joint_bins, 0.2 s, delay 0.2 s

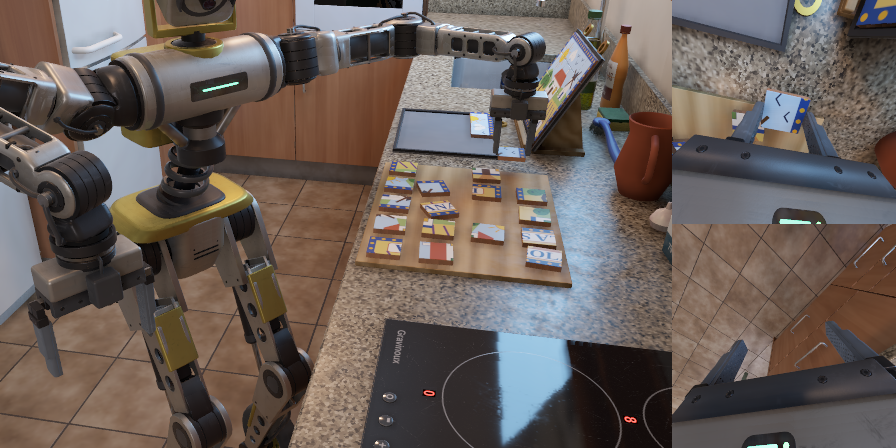R joints -33 118 22 101 111 -73 21, 410 -396 72, 0 0 -100, 0 100 0, 110. L joints 100 88 -97 85 -90 94 123, 367 553 58, 0 0 -100, 81 59 0, 55. Torso joints 400. Base. Camera 1072 -652 584, -63 62 -47, 69 72 1

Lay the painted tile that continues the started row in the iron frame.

127 128 128 128 128 129 128 255 141 151 119 127 121 131 105 114 129 128 128 128
